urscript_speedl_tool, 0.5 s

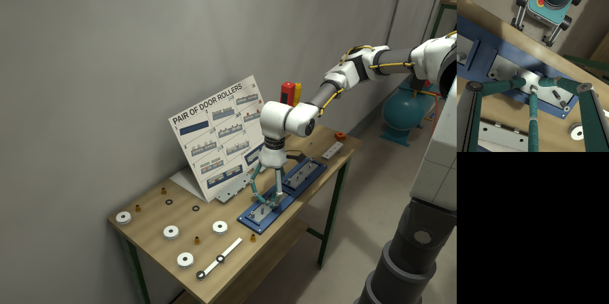R 119 772 777, -2 99 -12, -66 -10 -74, 24, tips 0 -20 199, 16 9 199, -14 9 198. Base. Camera 801, -1 60 80, 100 1 0

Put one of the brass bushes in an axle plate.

speedl(in_tool([0.033, 0.093, -0.068, 0.06, -0.05, 0.52]), a=5)
rq_move(216)
set_thumb([0.000, 0.007, 0.000])
set_index([0.000, 0.000, 0.000])
set_middle([0.011, -0.005, 0.000])
set_base([0.000, 0.000, 0.000])
